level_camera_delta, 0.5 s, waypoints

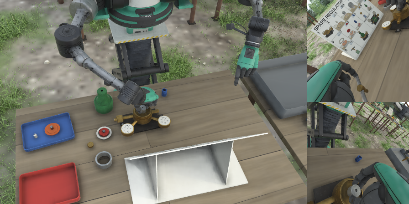R -6 888 718, 0 100 1, 55 -1 84, 20, tips 16 28 124, 24 63 126, 6 62 125, -10 43 56, -22 42 51. L 382 840 857, 0 100 1, 32 -1 95, 43, tips 15 -8 125, 15 -85 125, 6 -45 63, -10 -43 56, -22 -42 51. Base. Camera 982, 3 76 64, 100 -4 0

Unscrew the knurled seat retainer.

R499500501499541501507t501495500i500504500m499504500r500499500l500500500 L500500500500500500485t501487500i502512500m500500500r500500500l501501500 B500500500
